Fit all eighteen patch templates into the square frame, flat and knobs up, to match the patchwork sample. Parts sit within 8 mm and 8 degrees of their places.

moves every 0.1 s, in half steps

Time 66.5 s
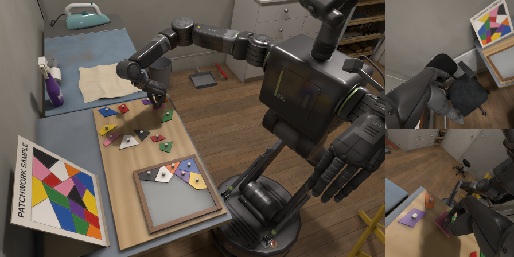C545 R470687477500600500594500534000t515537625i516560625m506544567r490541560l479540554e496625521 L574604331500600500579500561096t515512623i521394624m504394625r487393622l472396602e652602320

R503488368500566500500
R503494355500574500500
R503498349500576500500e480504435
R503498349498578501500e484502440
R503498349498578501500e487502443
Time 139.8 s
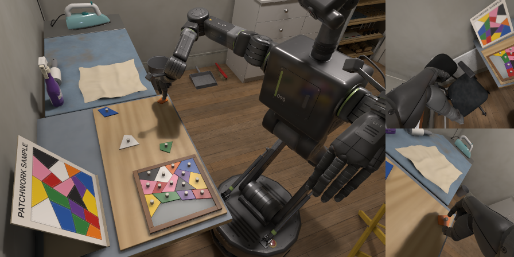C545 R474688497500600499453501588015t515526625i515568625m506543574r490540566l478539560e514624546 L574605332500600500579500561096t515512623i521394624m504394625r487393622l472396602e652602320

R500522530
R501510508503502501500
R499500498
hold
hold
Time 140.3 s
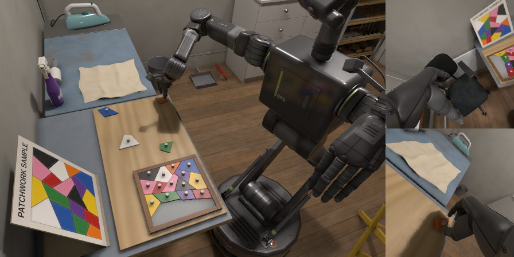C545 R474691501500600500454500589015t515526625i515568625m506543574r490540566l478539560e516625548 L574605331500600500579500561096t515512623i521394624m504394625r487393622l472396602e652602320

hold
hold
R499500498
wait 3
R502508499t500505499i500499500
R502518499t500507499i500496500
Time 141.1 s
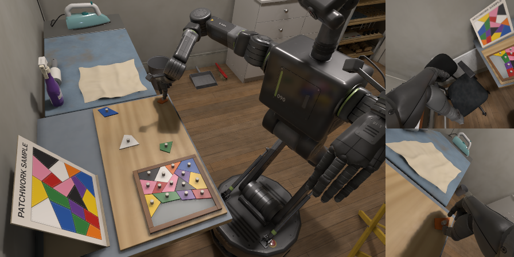C545 R474692501500600500454500589014t515527625i515568625m506543574r490540566l478539560e516625548 L574605331500600500579500561096t515512623i521394624m504394625r487393622l472396602e652602320

R500522500t500506500
R499518498t500504500i500496500
R499510498t500503500i500496500
Rt500504500i500496500
Rt500504500i500496500
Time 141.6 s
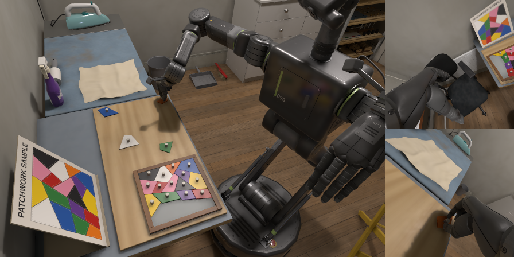C545 R474695500500600500454500589004t515534624i515562625m506543574r490540566l478539560e515625547 L574605331500600500579500561096t515512623i521394624m504394625r487393622l472396602e652602320

Rt500504500i500496500
Ri500496500
R500500500t500502499i500498499
Rt501506498i501495498m500500497r500500498l501500498
Rr500500497
R499494498t501507498i501495499m500500497l501500497
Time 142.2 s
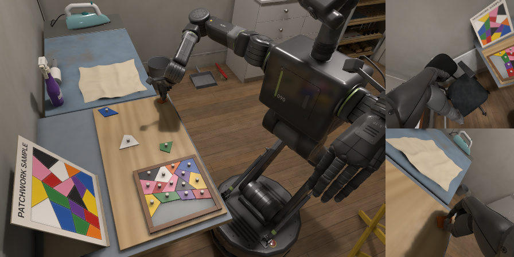C545 R474696501500600500454500589000t515536624i516559625m506544573r490540565l479539559e515625547 L574605331500600500579500561096t515512623i521394624m504394625r487393622l472396602e652602320

R499488498m500500497r500500497
R501476497m500500497r500500497l500500498
R502468495500498500500m500500497r500500497l500500498
R506460481500490500500
R511460464500482500500t500505499m500500497r500501498l500501498
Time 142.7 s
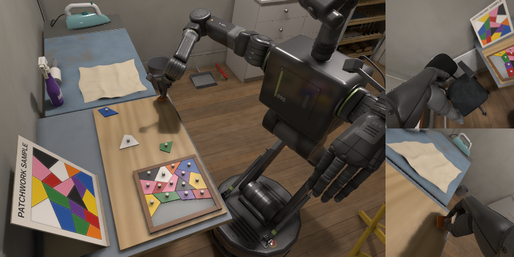C545 R475690499500600500453500588000t515537624i516560626m506544569r490540561l479539555e515625548 L574605331500600500579500561096t515512623i521394624m504394625r487393622l472396602e652602320

R523466431500464500500
R532476402500450500500
R539486374500436500500e444480443
R542494365499430498500e438474430
R544498358499426498500
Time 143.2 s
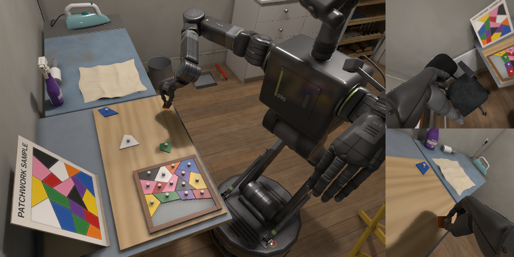C545 R482685477500600500421500562000t515537624i516560626m506544566r490541559l479540554e506622538 L574604331500600500579500561096t515512623i521394624m504394625r487393622l472396602e652602320

R545500360500426500500
R546500362500428500500
R547498359498426501500e449484401
R547498359499426498500e455484401
R545498360499426498500e465484398
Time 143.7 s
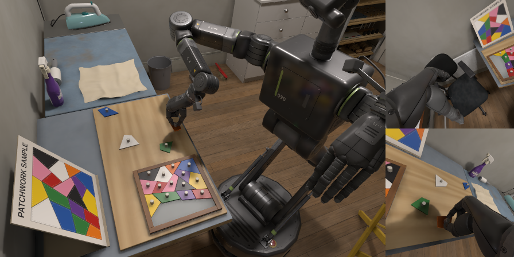C545 R493685444500600501400500506000t515537624i516560626m506544566r490541559l479540554e493618514 L574605331500600500579500561096t515512623i521394624m504394625r487393622l472396602e652602320

R544498362499428498500e473488402
R545498360498426501500e479488402
R545498360498426501500e485494406
R544498362498426501500e492492408
R542498363497428499500e497492412
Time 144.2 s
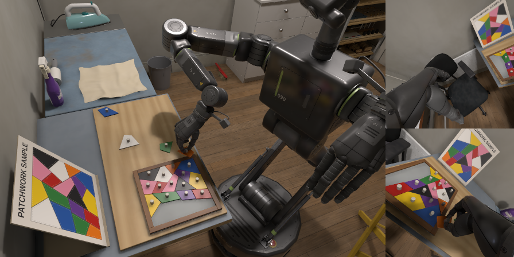C545 R504685414500600501412500453000t515537624i516560626m506544566r490541559l479540554e489615490 L574605331500600500579500561096t515512623i521394624m504394625r487393622l472396602e652602320

R542498363497428499500e502494413
R543494360497428499500e505496416
R542498365497428499500e511500409
R539500368497430499500e516500410
R536506382497436499500e518500418
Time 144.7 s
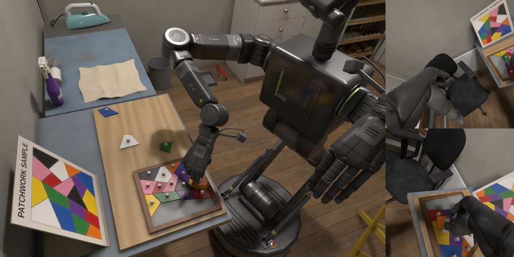C545 R516686379500600501458501409000t515537624i516560626m506544566r490541559l479540554e491614468 L574605331500600500579500561096t515512623i521394624m504394625r487393622l472396602e652602320

R526508409496452499500
R515514440496468501500
R505520471498484501500
R501522491
R499516503
